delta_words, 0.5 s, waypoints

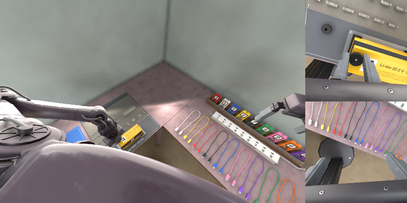R 430 353 157, 0 100 0, 94 0 -34, 110. L -215 705 203, 0 100 0, 58 0 82, 24. Base. Head 20 54. Camera 1609, 0 81 58, 100 0 0

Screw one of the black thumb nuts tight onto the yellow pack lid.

L away 1 ccw 61 open 15 B500500500
